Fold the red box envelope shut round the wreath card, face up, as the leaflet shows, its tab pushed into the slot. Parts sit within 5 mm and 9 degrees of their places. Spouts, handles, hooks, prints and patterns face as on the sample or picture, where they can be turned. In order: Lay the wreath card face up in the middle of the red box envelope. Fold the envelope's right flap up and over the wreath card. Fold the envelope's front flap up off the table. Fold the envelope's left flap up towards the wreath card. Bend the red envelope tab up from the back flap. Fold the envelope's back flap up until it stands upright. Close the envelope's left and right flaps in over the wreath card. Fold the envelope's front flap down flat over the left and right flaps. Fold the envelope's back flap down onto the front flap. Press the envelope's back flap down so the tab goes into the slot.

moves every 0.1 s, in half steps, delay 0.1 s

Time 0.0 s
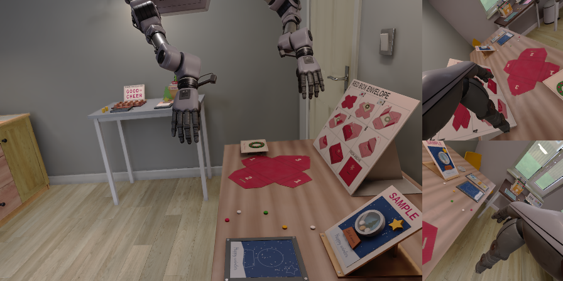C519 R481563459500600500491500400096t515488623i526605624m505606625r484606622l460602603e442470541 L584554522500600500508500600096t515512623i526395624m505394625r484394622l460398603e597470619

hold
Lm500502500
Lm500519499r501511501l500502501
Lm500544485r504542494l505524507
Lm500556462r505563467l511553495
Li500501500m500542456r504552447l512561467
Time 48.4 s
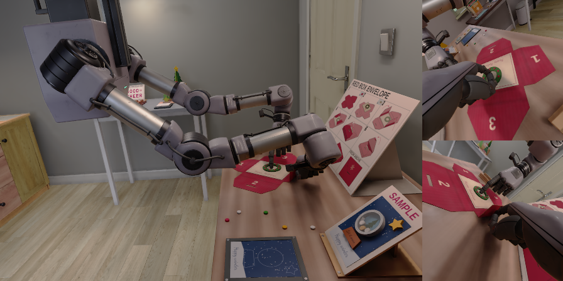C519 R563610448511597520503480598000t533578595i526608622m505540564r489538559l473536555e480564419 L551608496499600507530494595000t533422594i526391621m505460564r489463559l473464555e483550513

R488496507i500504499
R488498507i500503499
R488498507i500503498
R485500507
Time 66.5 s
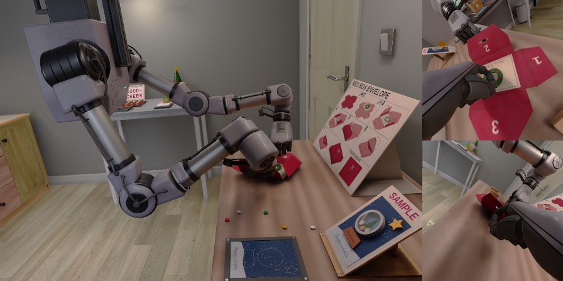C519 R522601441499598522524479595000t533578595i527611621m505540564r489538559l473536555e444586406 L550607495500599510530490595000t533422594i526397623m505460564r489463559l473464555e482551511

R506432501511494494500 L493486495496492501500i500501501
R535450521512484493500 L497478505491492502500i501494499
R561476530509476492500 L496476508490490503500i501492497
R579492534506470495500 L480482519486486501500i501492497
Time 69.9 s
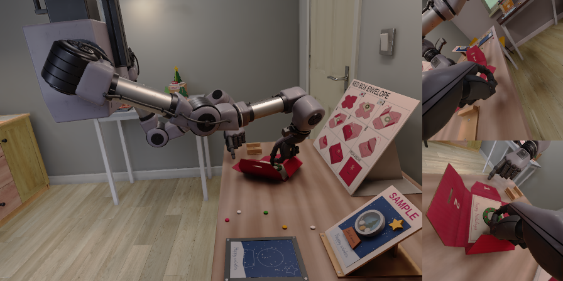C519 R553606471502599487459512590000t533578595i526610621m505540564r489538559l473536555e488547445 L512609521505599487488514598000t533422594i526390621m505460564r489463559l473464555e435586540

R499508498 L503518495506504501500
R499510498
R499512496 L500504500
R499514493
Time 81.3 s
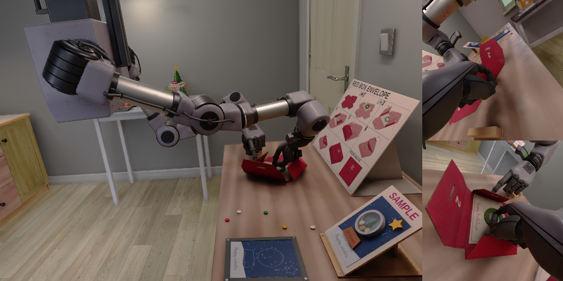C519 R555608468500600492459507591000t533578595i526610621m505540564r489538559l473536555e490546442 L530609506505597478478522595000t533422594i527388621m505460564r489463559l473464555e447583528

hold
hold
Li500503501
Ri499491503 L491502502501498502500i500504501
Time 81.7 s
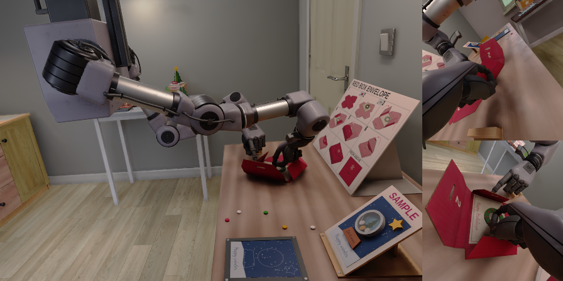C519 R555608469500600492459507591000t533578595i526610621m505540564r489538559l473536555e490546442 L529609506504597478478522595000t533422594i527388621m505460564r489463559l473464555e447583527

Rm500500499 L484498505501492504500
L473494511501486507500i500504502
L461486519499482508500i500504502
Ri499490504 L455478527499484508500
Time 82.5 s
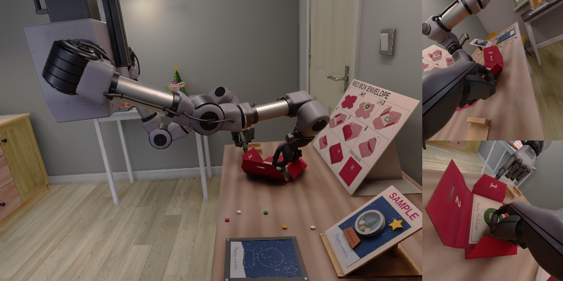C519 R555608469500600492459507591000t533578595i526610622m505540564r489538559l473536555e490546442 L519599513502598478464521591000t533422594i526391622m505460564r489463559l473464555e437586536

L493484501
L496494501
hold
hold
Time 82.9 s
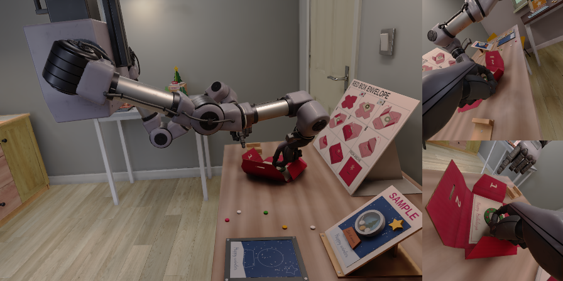C519 R555608469500600492459507591000t533578595i526610621m505540564r489538559l473536555e490546442 L518596513501598478464521591000t533422594i526390622m505460564r489463559l473464555e438586536

L493504498499496498500
L490504498496492495500
L488504494492486491500
L487504493490480488500
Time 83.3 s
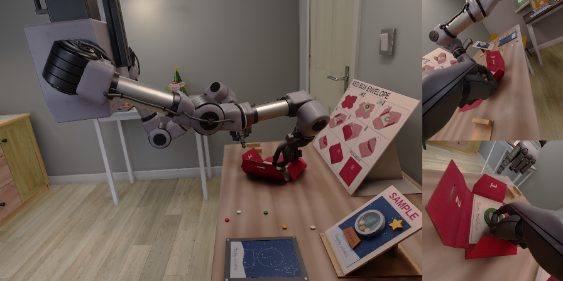C519 R555608469500600492459507591000t533578595i526610621m505540564r489538559l473536555e490546442 L518596513504597477462523590000t533422594i526390622m505460564r489463559l473464555e436586536

L490504488490478488500
L498506481490480488500
L517508471494488492500
L530514468497496497500
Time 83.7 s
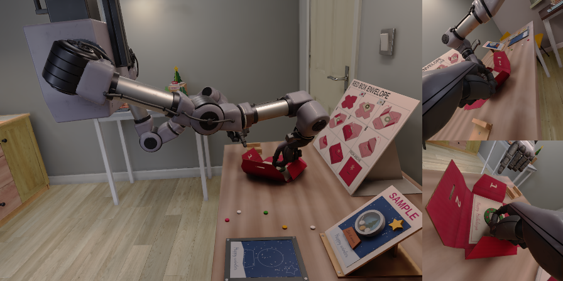C519 R555608469500600492459507591000t533578595i526610621m505540564r489538559l473536555e490546442 L518597509517594471451534581000t533422594i526390622m505460564r489463559l473464555e427589531

L527524476
L508538491
Ri499489503 L496540498
L494532499
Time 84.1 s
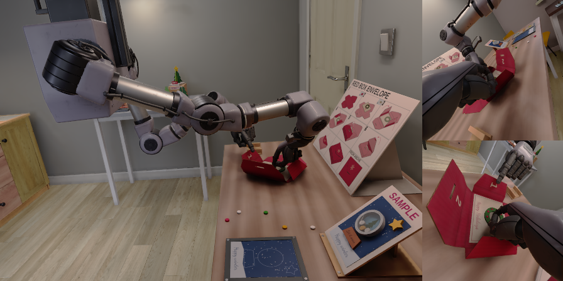C519 R555608468500600492459507591000t533578595i527611621m505540564r489538559l473536555e490546442 L523601505518594471451534580000t533422594i526390622m505460564r489463559l473464555e429589527

Ri499489503 L496524501
L496520501
L500512497
L505506491
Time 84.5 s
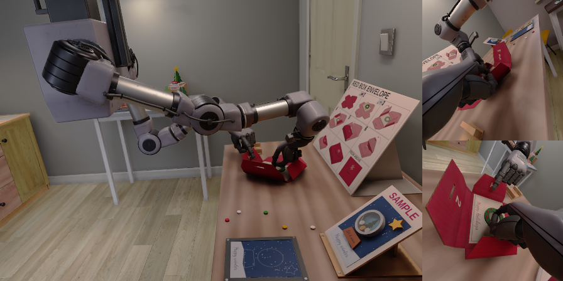C519 R554608469500600492459507591000t533578595i527611621m505540564r489538559l473536555e490546442 L523607505518594471451534580000t533422594i526390622m505460564r489463559l473464555e428589526

Ri499489504 L507504489
L503506495
L502508496
Ri499488504 L502508496
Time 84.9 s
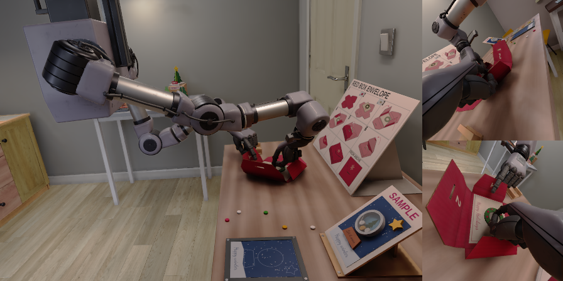C519 R554608469500600492459507591000t533578595i527611621m505540564r489538559l473536555e490546442 L525608503518594471451534580000t533422594i526390622m505460564r489463559l473464555e429588524

L502510496
L500510497
L499512496
L499514496
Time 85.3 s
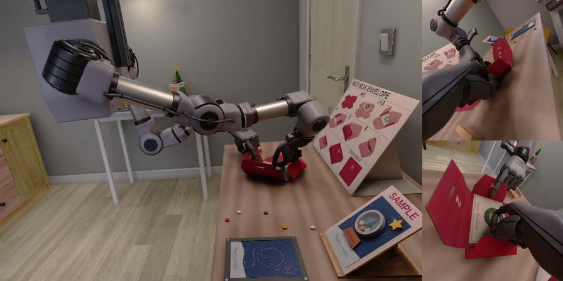C519 R554608469500600492459507591000t533578595i526611621m505540564r489538559l473536555e490546442 L526609503518594471451535580000t533422594i526390621m505460564r489463559l473464555e430588524

L499516496i500501500
Ri499488503 L499518496
L502520493
L507518489m500499501
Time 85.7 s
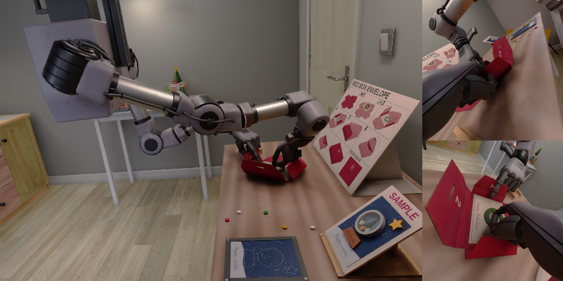C519 R554608469500600492459507591000t533578595i526610621m505540564r489538559l473536555e490546442 L527611502519594470451535580000t533422594i527387620m505460563r489463559l473464555e431588523

L507520489t499499500i499505503
L504526489i499507503
Ri499488504 L504530492497508500500i499509504
L507528492491516495500i499510505m500499502
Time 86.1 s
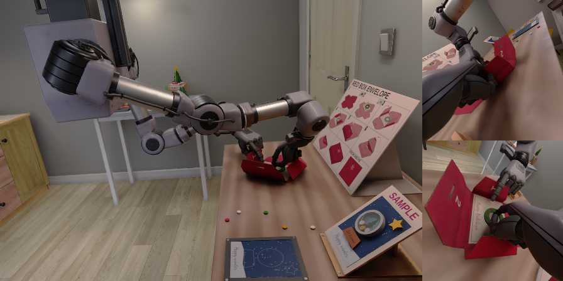C519 R554608469500600492459507591000t533578595i526610621m505540564r489538559l473536555e490546442 L530612500519593469451536579000t532422594i527385619m505460563r489463559l473464555e433588523

L509518492487520493500i499506503
L508514494488518494500i499507503
L496506501499506498500i499510504
L482498507512492506500
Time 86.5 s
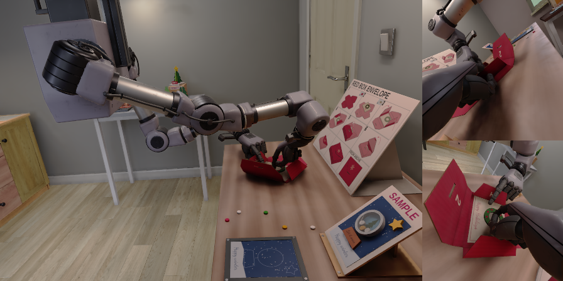C519 R554608469500600492459507591000t533578595i526610621m505540564r489538559l473536555e490546442 L532615498519589458462546580000t532422594i527386620m505461562r489463559l473464555e437587528

L472488510518484509500i499509504m500498504
L466482515518484509500i499509504
Ri499489504 L467484514512492506500m500498504
L478484510
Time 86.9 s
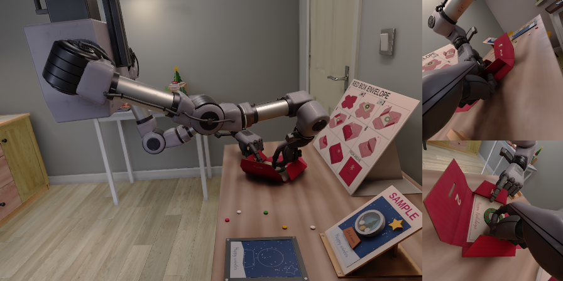C519 R554608469500600492459507591000t533578595i526610621m505540564r489538559l473536555e490546442 L529612501518593468452537580000t532422594i526391622m505460564r489463559l473464555e432588523

L485482507
Ri499489503 L488478504i499505502
L490474503i500501500
L491468505i500498499
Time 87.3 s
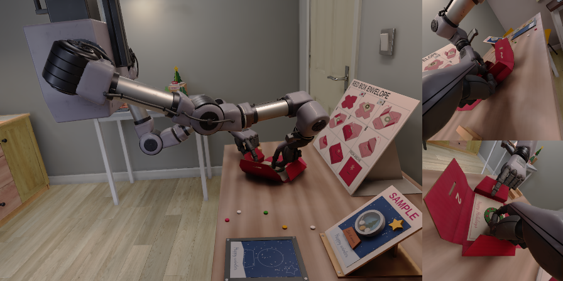C519 R554608469500600492459507591000t533578595i527612621m505540564r489538559l473536555e490546442 L526608503518594471451534580000t532422594i526396624m505458566r489463559l473464555e430588523

Ri499486504 L487464513504506505500m500501499
L480464524506512508500i501495498m500501498
Rm500500499 L473476537510520512500i501495498m500501497
Ri499485504 L468496544513526516500m500501498
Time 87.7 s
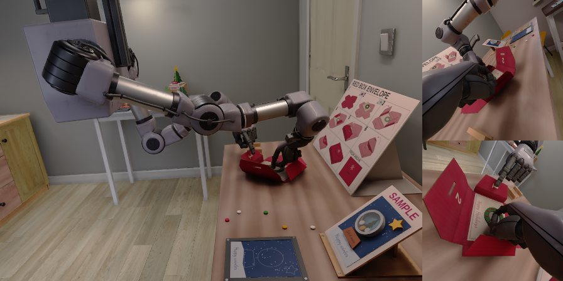C519 R554608469500600492459507591000t533578595i527612621m505540564r489538559l473536555e490546442 L523600506513595473455530584000t532422594i526393623m505459565r489463559l473464555e434587529

L474522534510520515500
L484540521506512511500
Ri499485505m500500501 L489546509
L494538502501502502500
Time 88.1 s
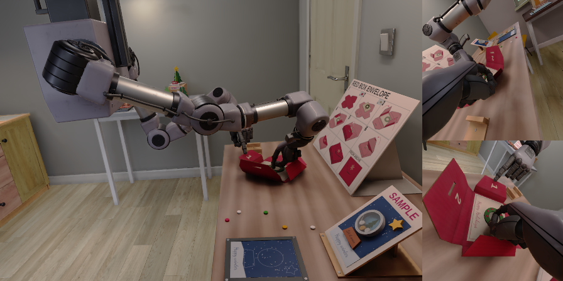C519 R554608469500600492458507591000t533578595i527611621m505540563r489538559l473536555e490546442 L518603513502597478463521591000t532422594i526390621m505460564r489463559l473464555e436587535

L494522499
L496508498
Ri499484504
L497502500
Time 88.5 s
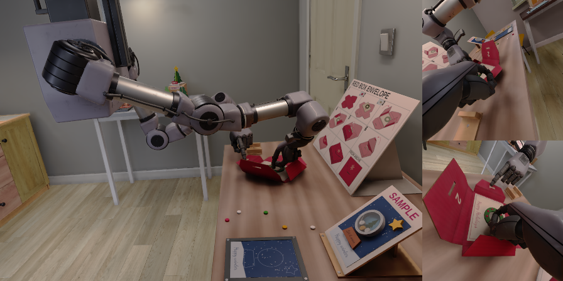C519 R554608469500600492459507591000t533578595i527611621m505540564r489538559l473536555e490546442 L518608513501598478464521591000t532422594i526390621m505460564r489463559l473464555e435587534

L496500501
R492522496i499484505 L493496508
R492516499 L489490514
R491512502i499484505 L479490525
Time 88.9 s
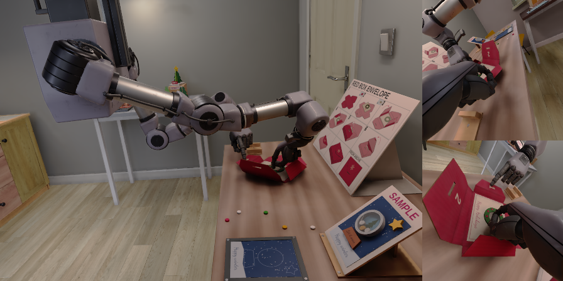C519 R554608469500600492459507591000t533578595i527611621m505540564r489538559l473536555e490546442 L518608514501598478464521591000t532422594i526390621m505460564r489463559l473464555e434587535

R494510502 L472496533
R495506504i499486503 L473510530
R497502505i499486503 L481526518
R497492503 L491530505
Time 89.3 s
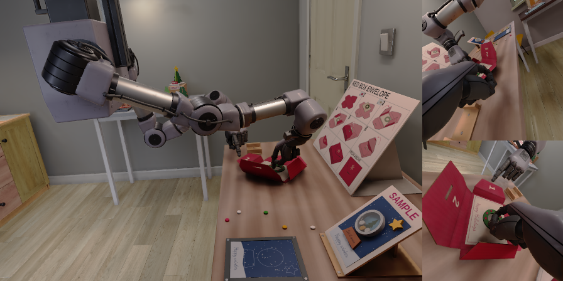C519 R553607471500600490459509591000t533578595i526602624m505540564r489538559l473536555e489546444 L513608520501598479464520591000t532422594i526390621m505460564r489463559l473464555e429587544

R497482500 L497526500
R497474503i501504499 L505514496
R497478505501500502500i501511497 L508506494
R485492510512498508500i501512497
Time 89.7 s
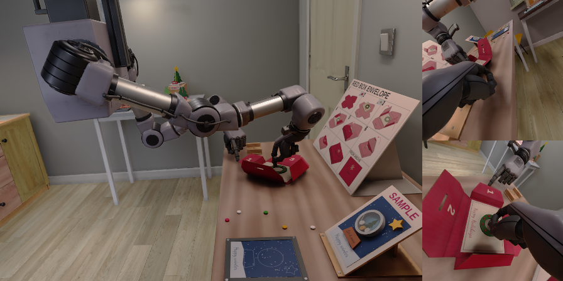C519 R553604471501599488459512590000t533578595i525594626m505540564r489538559l473536555e487548445 L512612520501598478464521591000t532422594i526390621m505460564r489463559l473464555e428587544

R470508514521498516500i501511497
R461520519526498520500i501507498
R461524519529498520500
R464522519528498519500i500502499
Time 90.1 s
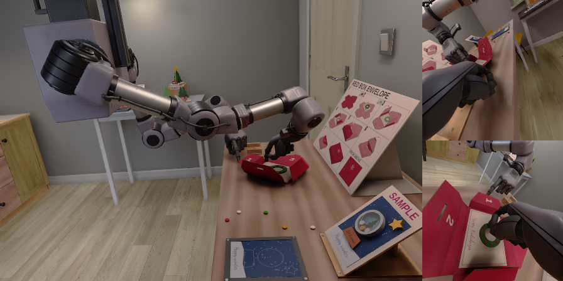C519 R546605475490599503457493590000t533578595i526609622m505540564r489538559l473536555e486551442 L513612519501598478464521591000t532422594i526390621m505460564r489463559l473464555e429587543

R467520519523500515500
R472518520513500510500
R477516516507500505500
R488510510
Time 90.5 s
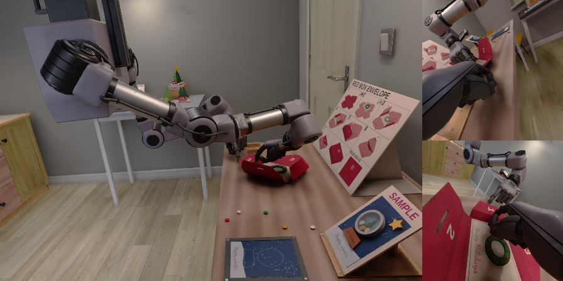C519 R540608479481597516458477588000t533578595i526610621m505540564r489538559l473536555e485554441 L513612519501598478464521591000t532422594i526390621m505460564r489463559l473464555e429587543

hold
hold
hold
hold
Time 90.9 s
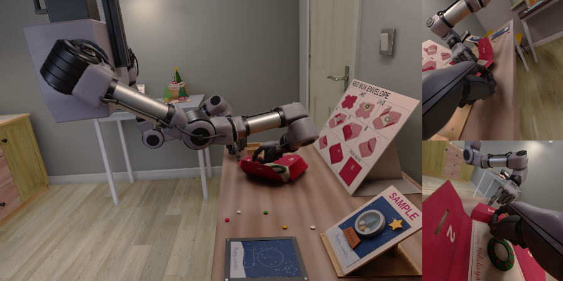C519 R538609480480597517458476588000t533578595i526610621m505540564r489538559l473536555e483555441 L513612519501598478464521591000t532422594i526390621m505460564r489463559l473464555e429587543

hold
L503500500
L504500499
L504500499
hold
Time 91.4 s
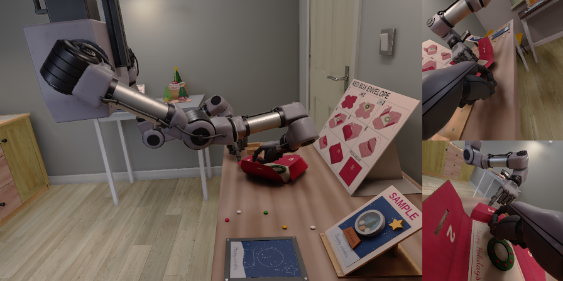C519 R538609480480597517458476588000t533578595i526610621m505540564r489538559l473536555e484555441 L513612519501598478464521591000t532422594i526390621m505460564r489463559l473464555e429587542

hold
R499500496 L504498492503500500500
R500500490 L507498484507500502500
R503502487 L512498480507500502500
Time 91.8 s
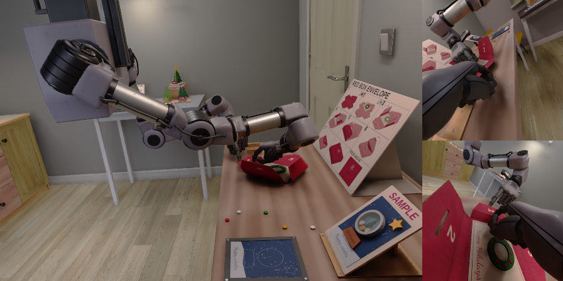C519 R538609479480597517458476588000t533578595i526610621m505540564r489538559l473536555e483556441 L514612518501598481464518591000t532422594i526390621m505460564r489463559l473464555e431587539

R505504493 L513498484505500503500
R503506500 L509498492501500502500
R501508502 L506500498499500498500
R500510500 L503500497496500498500
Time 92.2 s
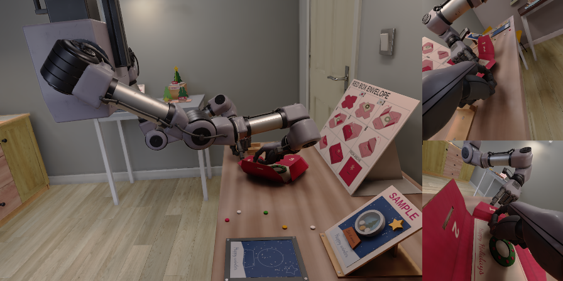C519 R539611479480597517458476588000t533578595i527611621m505540564r489538559l473536555e484555440 L516612516500598482464517592000t532422594i526390621m505460564r489463559l473464555e434587535

R500510500i500499501 L502500496496500498500
R500508500 L503496497496500498500
R498508501 L503496497496500498500
R498510501 L505494496
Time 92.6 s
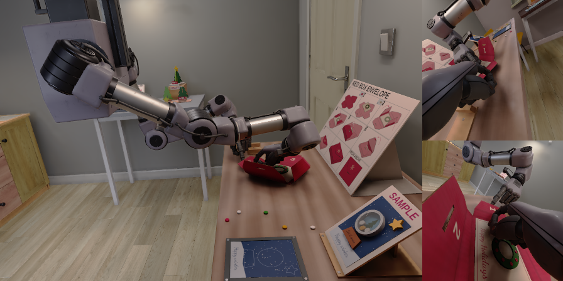C519 R539612478480596517458476588000t533578595i527611621m505540564r489538559l473536555e485554440 L517611515501598479464520591000t532422594i526391622m505460564r489463559l473464555e433587536

R500510500 L505492496
R502510499 L506490495i500498499
R503510497 L508492494
R502510496i500499500 L508492491
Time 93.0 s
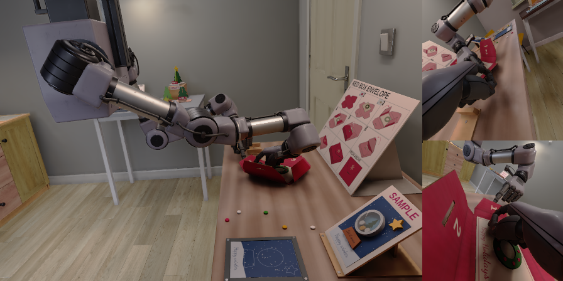C519 R539614478480596517458476588000t533578595i527611621m505540564r489538559l473536555e486553440 L518610514501598479464520591000t532422594i526390621m505460564r489463559l473464555e434587536

L510492490
R500506500i500497501 L511490488
Ri500495502 L511492488
hold
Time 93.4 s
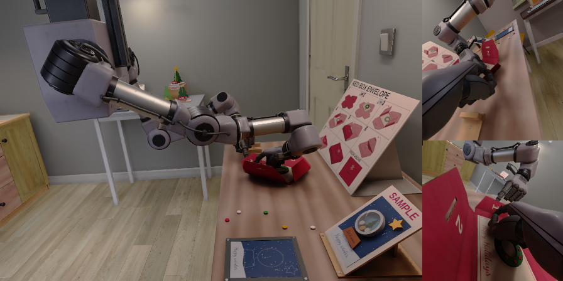C519 R539614478480596518458475587000t533578595i527613620m505540564r489538559l473536555e487552439 L521608512501598479464520591000t532422594i526390621m505460564r489463559l473464555e438586533

Ri499494502 L502498499
Ri499493502
L500500500
Ri499493503
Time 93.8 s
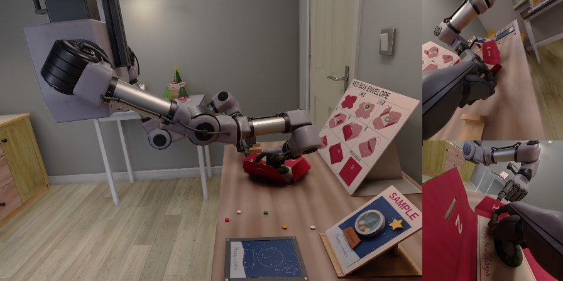C519 R539614478480596518458475587000t533578595i527612620m505540564r489538559l473536555e487552439 L521607512501598479464520591000t532422594i526390621m505460564r489463559l473464555e438586532

L506500495
R500504500 L511498491i500498499
R499504498497502500500i499493503 L513496487
R497506497498504501500 L511494488
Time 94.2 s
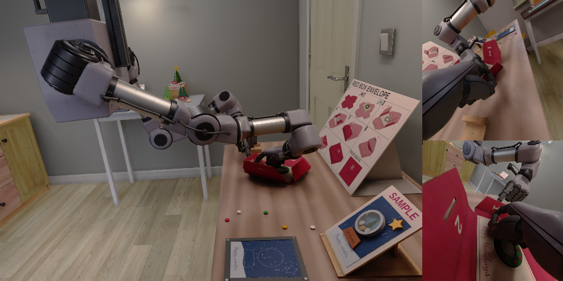C519 R539614478480596518458475587000t533578595i527611621m505540564r489538559l473536555e487552439 L522607510501598479464520591000t532422594i526390621m505460564r489463559l473464555e439586531

R499506496498506501500i499493502 L511496488
R499506496498506501500i499494502 L511498488
R498508494498506501500 L511500488
R497508493498508501500 L510500490i500498500
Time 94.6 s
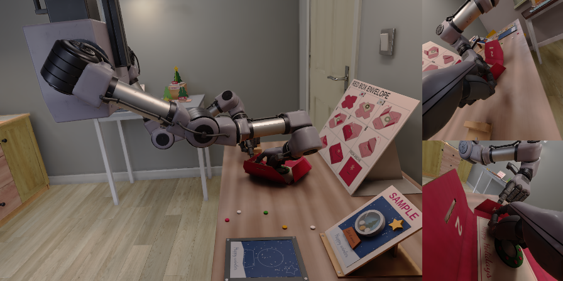C519 R539614478478596520462473589000t533578595i526609622m505540564r489538559l473536555e486553438 L525607508501598479464520591000t532422594i526390621m505460564r489463559l473464555e442585528

R497508493498508501500 L510500490
R498508494498508501500 L508502491
R496508495498506501500 L508502494
R496508498498506501500i500495501 L506504495
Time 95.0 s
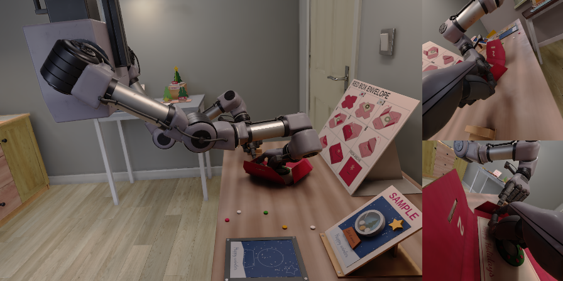C519 R539614476478595522468472590000t533578595i526609622m505540564r489538559l473536555e484556437 L527607506501598478464520591000t532422594i526391622m505460564r489463559l473464555e444584526

R496508498i500496501 L505504496i500496498
L502502496500498500500
Ri500497501
Ri500498501 L502502499
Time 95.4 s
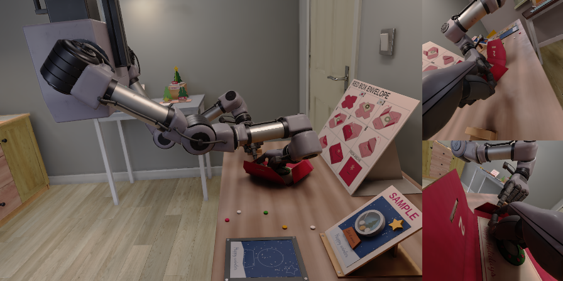C519 R539615476478595523470471591000t533578595i526608622m505540564r489538559l473536555e484557436 L527607506501598478465521591000t532422594i526391622m505460564r489463559l473464555e445584526

hold
Ri500498500
Ri500498500 Li501495498
Ri500499500
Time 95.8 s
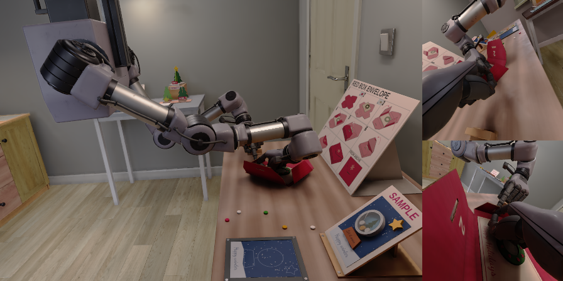C519 R539615476478595523470471591000t533578595i526608622m505540564r489538559l473536555e484557436 L528607506501598478465521591000t532422594i526391622m505460564r489463559l473464555e445584526

R499506498497498500500i500498501 L500500500
R500506497496496498500 L499498498
R496504501496494498500i500498501 L491498505
R491504508494492499500i500498501 L480498511i501495498
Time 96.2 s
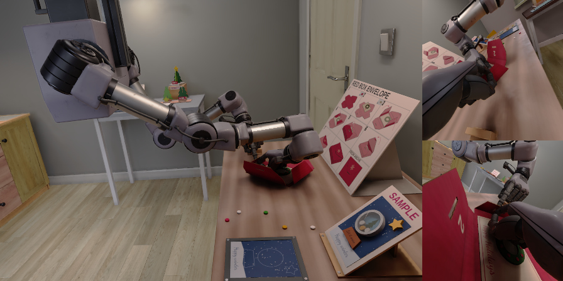C519 R540615476478595522469472591000t533578595i526610621m505540564r489538559l473536555e485556436 L527606506501598478464521591000t532422594i526390621m505460564r489463559l473464555e445584526

R484504513493490498500 L470498520
R483502517493488498500 L466500522
R480502519492486499500 L461500524i500499500
R481502518492484499500 L461502524i500501500
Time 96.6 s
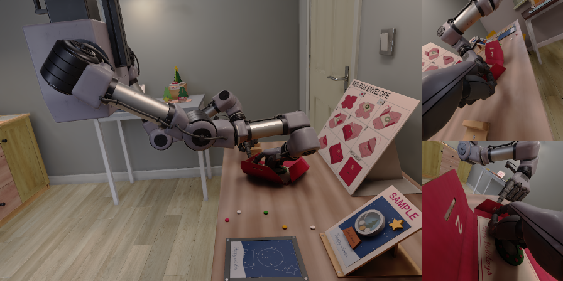C519 R537614478476596518462474589000t533578595i527611621m505540564r489538559l473536555e485555439 L521606510502598478464521591000t532422594i527386620m505460564r489463559l473464555e440586529

R483502517493486498500 L462506523i500502501
R484502515493488498500i500496502 L467508519i500503501
R486502511 L473510514i500503501
R492500506496494498500i500495502 L479510512
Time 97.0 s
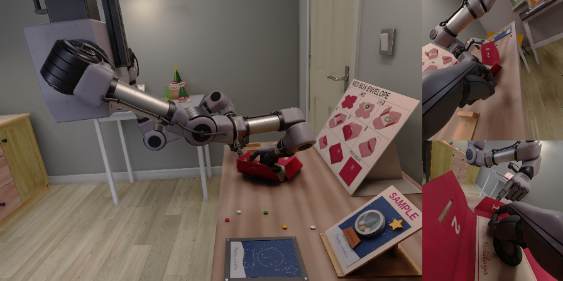C519 R534614481476596512453478586000t533578595i527612621m505540564r489538559l473536555e484553443 L514607514502598478464521591000t532422594i527388621m505460564r489463559l473464555e432588536

R497498500 L486510509
R503494497 L491508505
R509486492497500497500i500496501 L497494503
R514478489495500494500 L498476501
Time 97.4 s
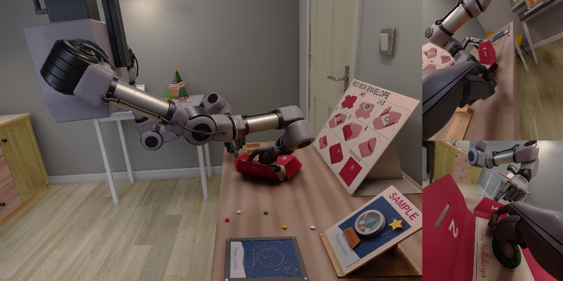C519 R534613481476596511452479585000t533578595i526608622m505540564r489538559l473536555e484553444 L511609516501598478464521591000t532422594i526390621m505460564r489463559l473464555e428588539

R525474483488502489500i500501500 L503456500
R534470478485506484500i500503499 L505446496
R544470475481508480500i500503499 L508452494
R549474471478508476500 L507464492
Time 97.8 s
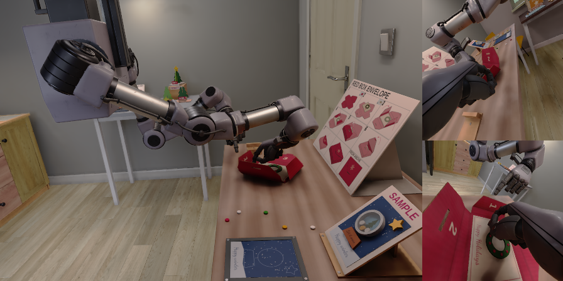C519 R540607477485599503453490588000t533578595i526609622m505540564r489538559l473536555e484553444 L512600515502598479464521591000t532422594i526390621m505460564r489463559l473464555e430587540

R547478472478508476500 L505482496
R544484475481508480500
R526500484487506487500
R512512493
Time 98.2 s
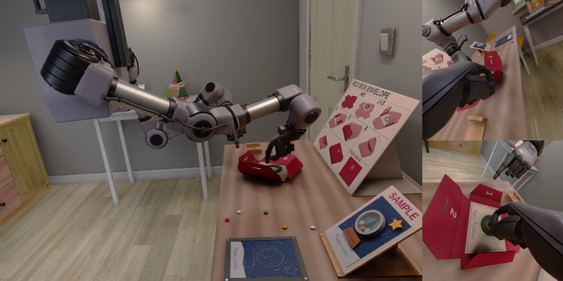C519 R550603471501599488459511590000t533578595i526610621m505540564r489538559l473536555e485551446 L512596515501598478464521591000t532422594i526390621m505460564r489463559l473464555e433587539

R502514499 L498500501
hold
hold
hold
R507502489 L502502496499498498500
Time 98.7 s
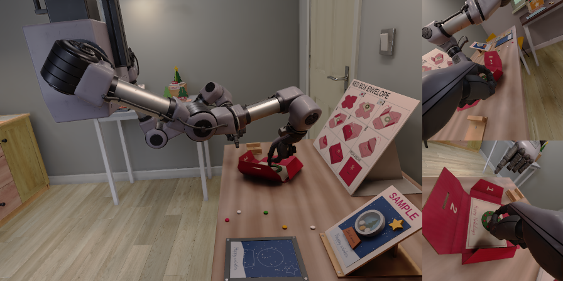C519 R551605471502599488459512590000t533578595i526610621m505540564r489538559l473536555e485551446 L512596515501598478464521591000t532422594i526390621m505460564r489463559l473464555e433587539

R513506481 L507504492497496497500
R511508486 L510504487496494495500
R503508495 L512506483496492495500
R500508500 L512508480495490494500
